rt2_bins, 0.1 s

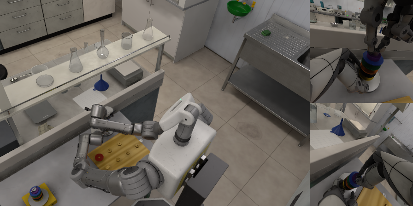R 643 -131 123, 0 0 -100, 19 -98 0, 5, tips 16 35 135, 17 66 135, 7 47 74, -11 44 66. L 643 -113 18, -6 -68 -73, -100 2 6, 37, tips 12 -11 133, 18 -81 135, 7 -47 78, -11 -44 69. Camera -155 612 1523, 35 -58 -74, -77 -63 13

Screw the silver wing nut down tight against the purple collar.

0 128 127 128 128 128 124 255 128 128 128 128 128 128 128 128 128 128 128 128 128 128 128 128 128 128 169 128 128 128 128 128 128 128 128 128 128 128 128
